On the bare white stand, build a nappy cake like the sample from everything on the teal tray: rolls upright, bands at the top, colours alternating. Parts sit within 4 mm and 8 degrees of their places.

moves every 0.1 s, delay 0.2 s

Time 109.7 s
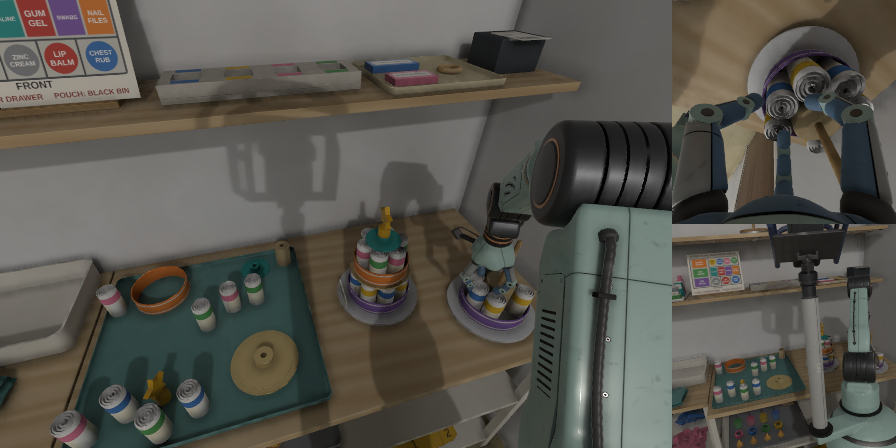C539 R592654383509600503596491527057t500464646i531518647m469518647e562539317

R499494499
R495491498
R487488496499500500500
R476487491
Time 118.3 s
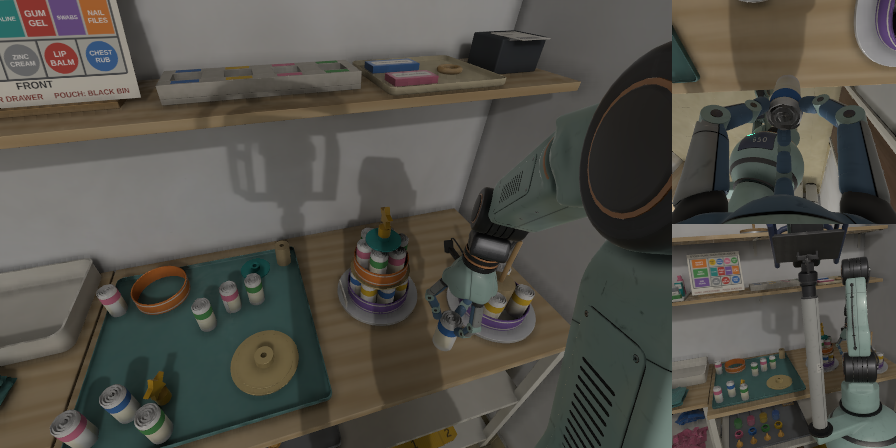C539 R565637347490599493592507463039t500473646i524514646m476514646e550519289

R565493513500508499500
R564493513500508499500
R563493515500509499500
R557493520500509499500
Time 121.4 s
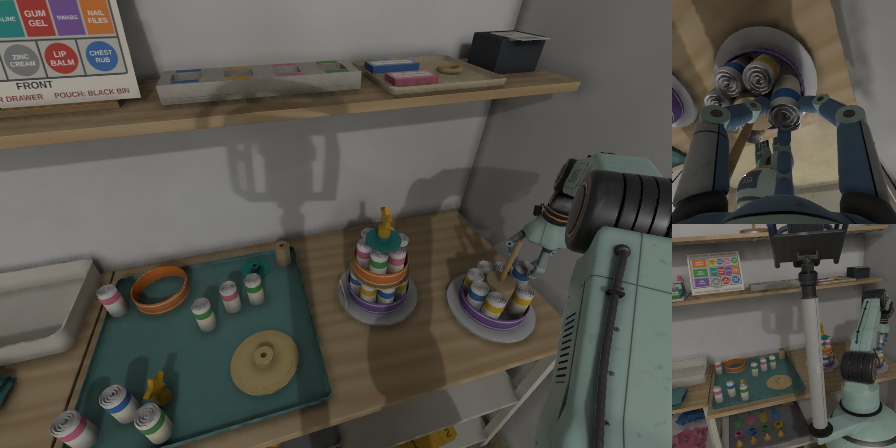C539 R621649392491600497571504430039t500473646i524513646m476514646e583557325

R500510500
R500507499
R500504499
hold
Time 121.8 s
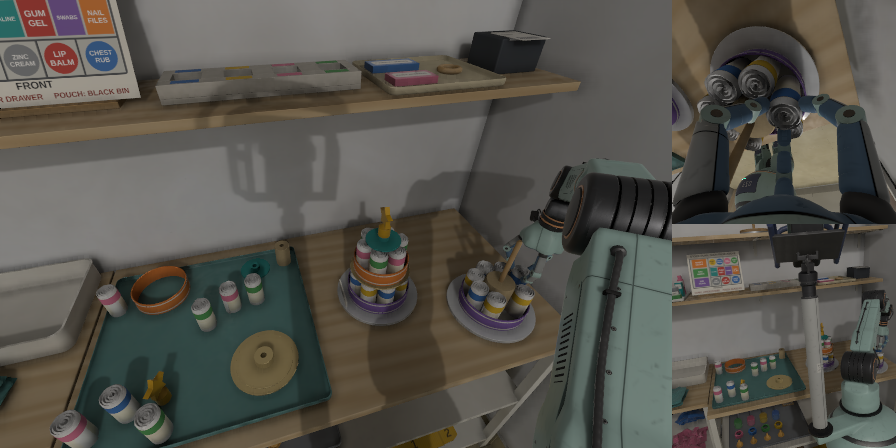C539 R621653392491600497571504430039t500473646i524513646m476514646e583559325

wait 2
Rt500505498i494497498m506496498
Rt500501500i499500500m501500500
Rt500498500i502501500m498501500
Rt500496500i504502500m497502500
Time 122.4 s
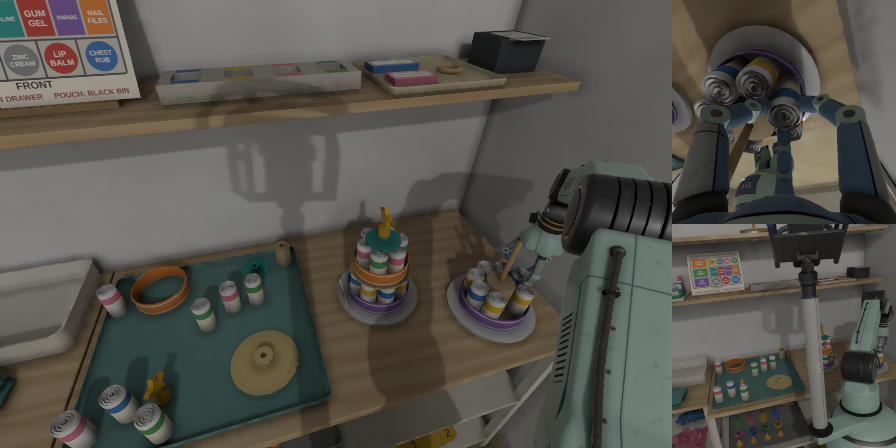C539 R621654391491600497571504430039t500473646i525514646m476514646e583559325

Rt500491500i507504500m493504500
Rt500492500
hold
Ri501501500
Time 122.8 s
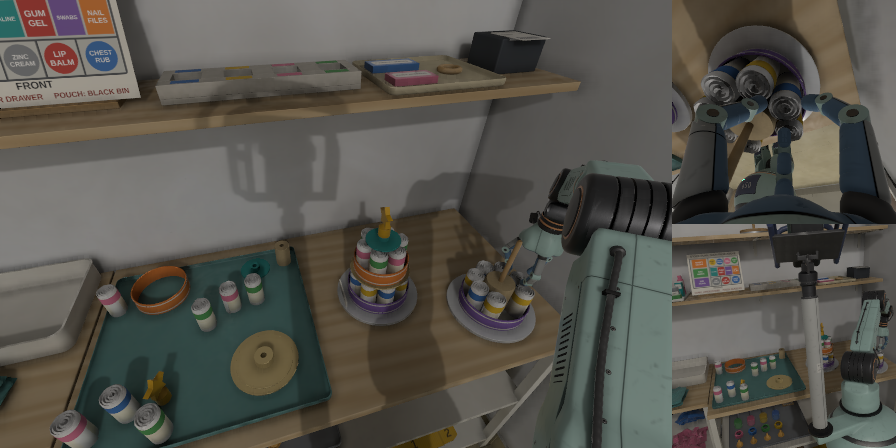C539 R621654391491600497571504430052t500466646i530517647m471517647e583559325

R500498500m499500500
R500493500
R501484500
R501474500
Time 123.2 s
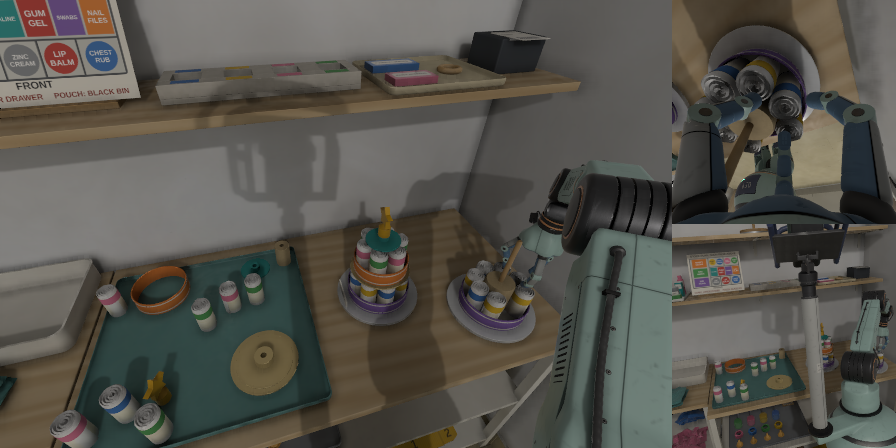C539 R621653391491600497571504430058t500463646i532518647m468519647e583558325

R500464500
R500455500
R500448500
R499447499
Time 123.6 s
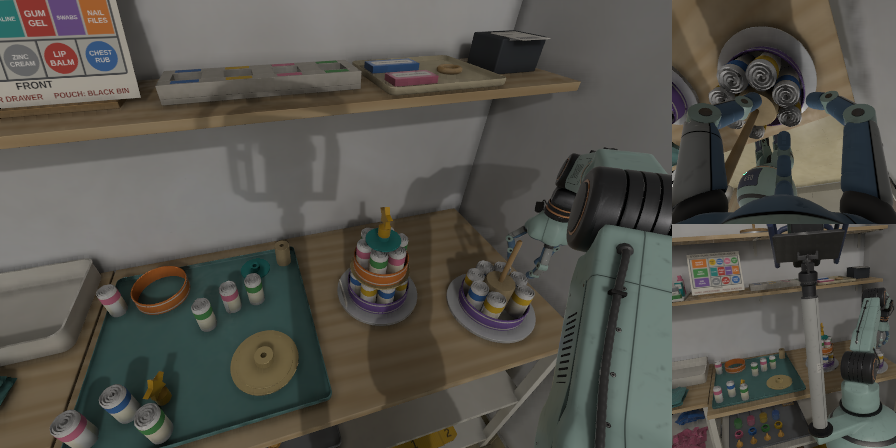C539 R621640392491600497571504430058t500463646i532518647m468519647e582553322

R493451498500498500500
R486460496500496500500
R475470493500494500500
R464482489499492499500
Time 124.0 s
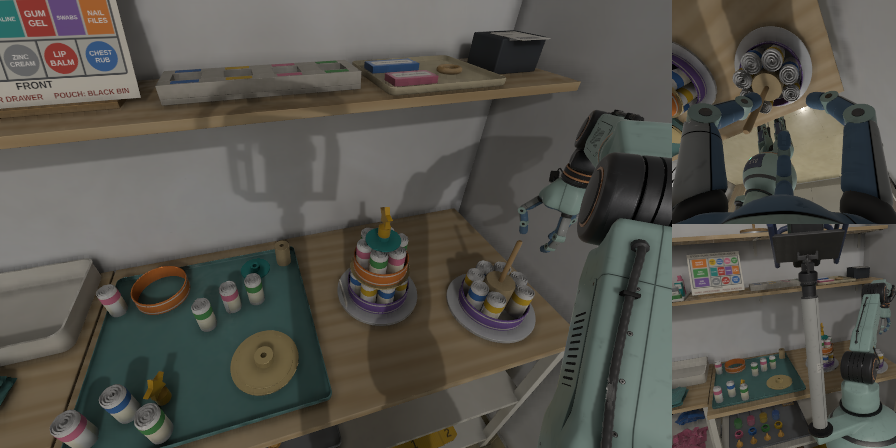C539 R619618391491600498572505431058t500463646i532518647m468519647e579546318

R454493486499490499500
R445503483500488499500
R440508482500486499500
R439509481499486499500
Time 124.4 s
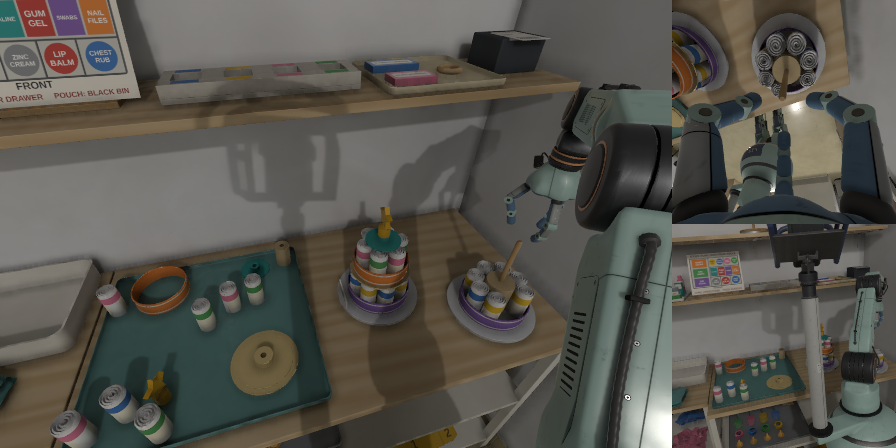C539 R602612386493600496581503441058t500463646i532518647m468519647e566534310

R439510481499486499500
R438510481500486499500
R439509481500487500500
R438509481500486500500
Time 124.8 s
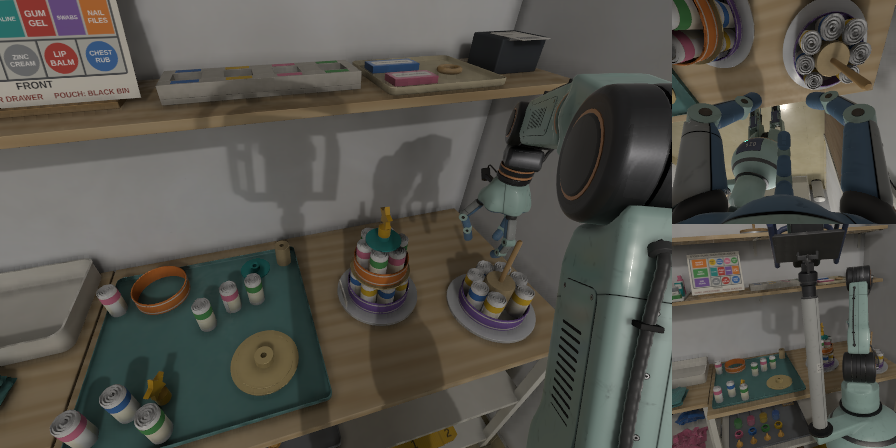C539 R576616377497600495592501460058t500463646i532518647m468519647e553525301

R438510481500486499500
R439510481500486499500
R439510481500486500500
R438510480500486500500
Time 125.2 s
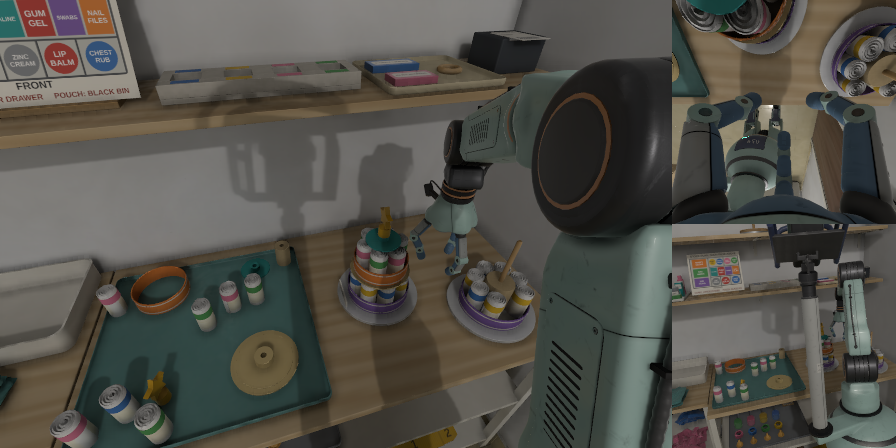C539 R549621369500600495598499480058t500463646i532518647m468519647e543521293

R437510480500486500500
R439510481500486500500
R439510481501486500500
R438510481501486500500
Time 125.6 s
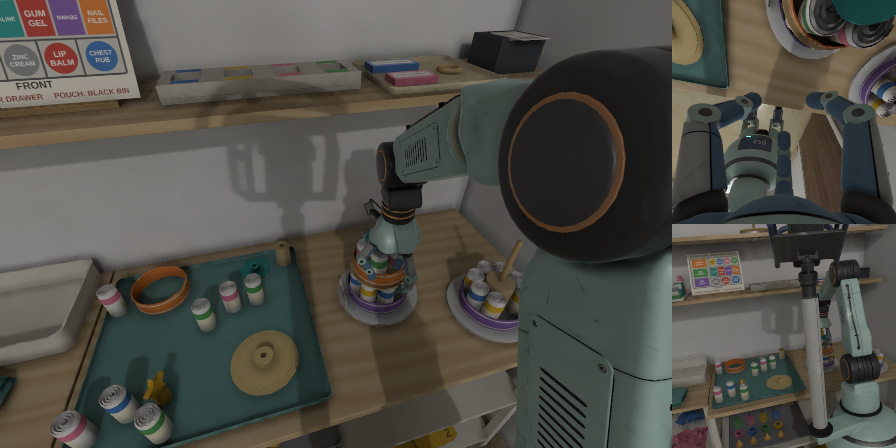C539 R522625361503600496600497501058t500463646i532518647m468519647e536520290

R437510481500486500500
R438510481500487500500
R438510481501487500500
R438510481501486500500
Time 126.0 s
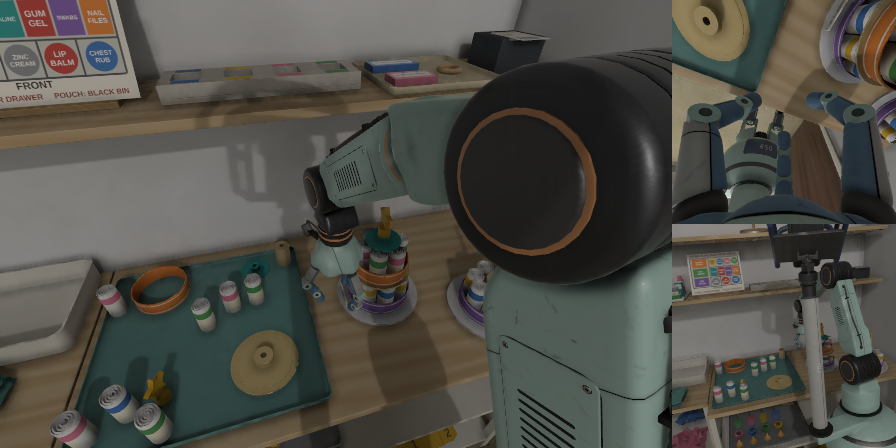C539 R495629353505600497597496523058t500463646i532518647m468519647e527522290

R438510481501486500500
R438511481501486500500
R438511481501486500500
R439510481501486500500
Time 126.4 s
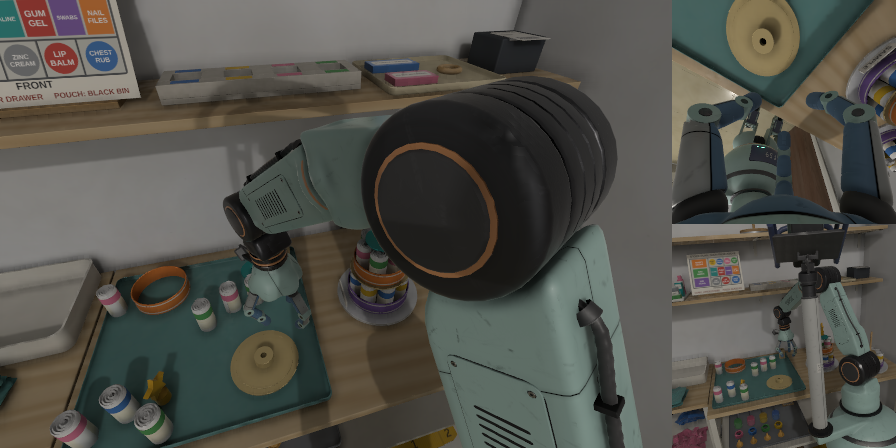C539 R468634344507600500590494542058t500463646i532518647m468519647e514527291

R439510480501486500500
R438510480501486500500
R438511480501486500500
R439511481501486501500
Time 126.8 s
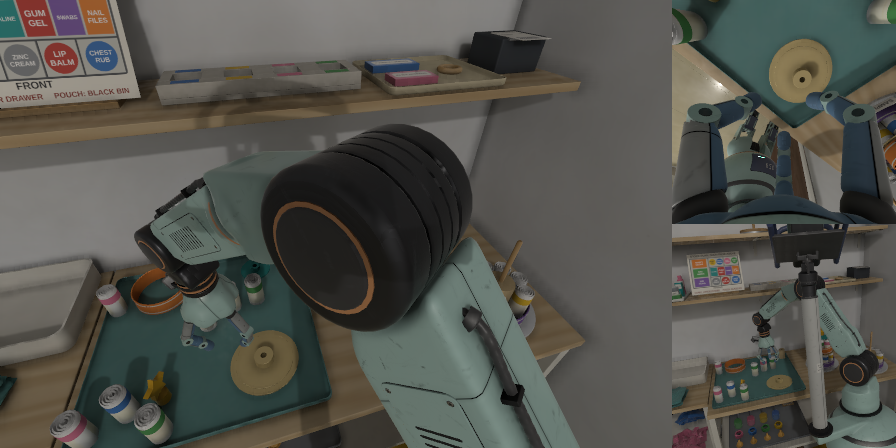C539 R442638336508600504579492560058t500463646i532518647m468519647e498536291

R439510481501486501500
R440510481501487501500
R444512482501488501500
R450514484501489500500
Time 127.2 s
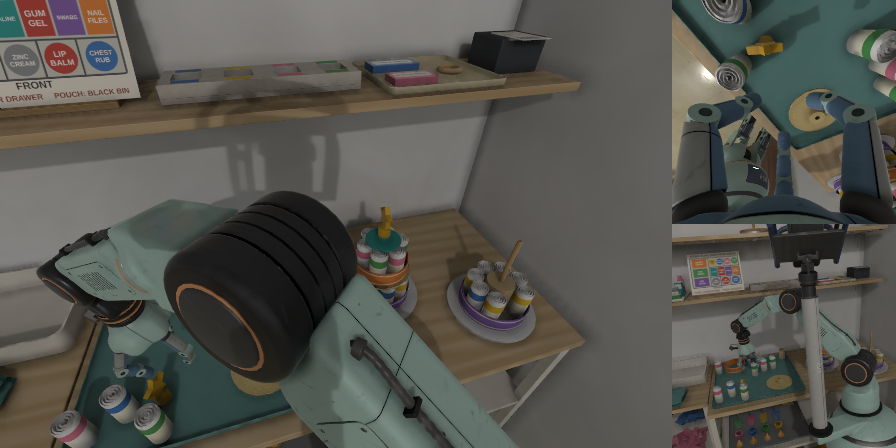C539 R415643328507600507565490576058t500463646i532518647m468519647e481550289

R461514488501491500500
R472514492501493501500
R483511495501496501500
R492508498500498501500
